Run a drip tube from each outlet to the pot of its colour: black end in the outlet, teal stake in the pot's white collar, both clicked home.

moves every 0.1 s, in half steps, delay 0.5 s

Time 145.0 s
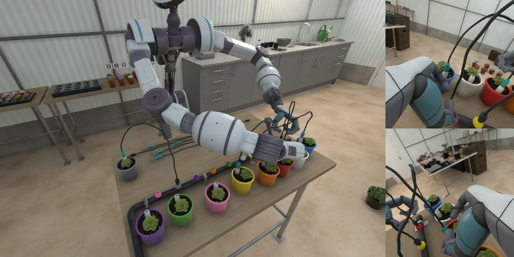C532 R593622397515567573596506474014t524534633i526583635m509554593e463576419 L619634446463570439416504555010t524463633i526420635m508446592e626566603

R456390481496502503500e453446475 L468492538518506485500
R439404490493504507500e435444474 L466494540517508483500
R421422499488508512500e410440473 L466492540515508483500
R407450512481512519500e392440476 L466494538515506483500
R400484523475514522500e387446480 L463498535517506483500
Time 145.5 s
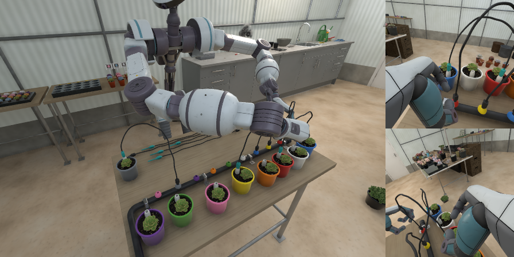C532 R584594390515570570596508472014t524534633i526583635m509554593e451561410 L616629456471581450420508559010t524463633i526420635m508446593e628554607

R402510531474514525500e395450489 L465496530517506483500
R406532534474516527500e406456496 L462498529518506485500
R413544537474516527500e419462501 L462498527516506485500
R418556540472516527500e432468503 L461502523517506483500
R418562542472514527500e442474504 L461504519517506483500
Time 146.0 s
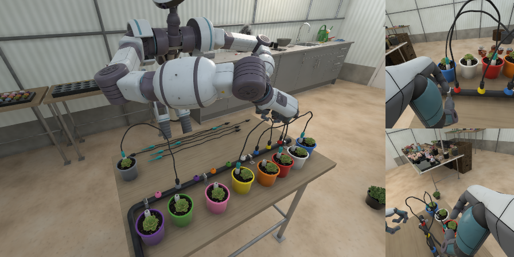C532 R566575390512579560592514464014t524534633i526583635m509554593e432547404 L608628466482591463424511564010t524464633i526420635m508446593e628548610

R416566541472514527500e450480504 L458506513517506483500
R413568539474516527500e456486505 L455508508517506483500
R413562539474516525500e463488506 L456506501515506483500
R411564539474514525500e466494506 L453512498517506483500
R409562538476514524500e470500505 L450514492517506483500e496572440
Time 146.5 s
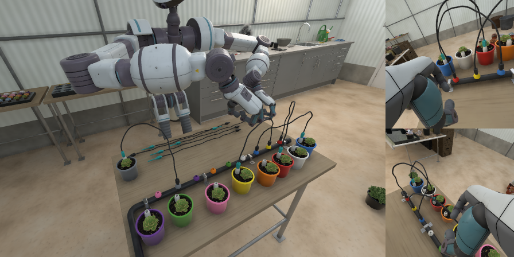C532 R542585399500592539581523446014t524534633i526583635m509554593e408536403 L599628474494597477429513570010t524464633i526420635m508446593e628549609

R407560536478514524500e473504507 L447516487517506483500
R404556532478512524500e475506506 L447516487515506483500
R402554533478512524500e475510506 L443518489515506483500
R400554533479512522500e473512507 L441520498517506483500
R399550529479512522500 L440516502517506481500
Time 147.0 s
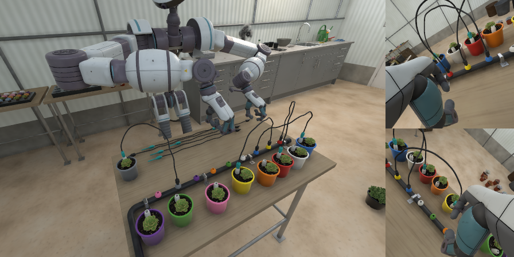C532 R520602408484597518567524430014t524534633i526583635m509554593e397533405 L588630476508599490435513575010t524464633i526420635m508446593e628561601

R397550527481512521500 L439516508517504481500
R395548526481510519500 L437518513515504483500
R393546526483510519500 L436518519517506483500
R410536521487508516500e474516513 L446514519514506486500
R445522513492506512500 L465508512509502490500
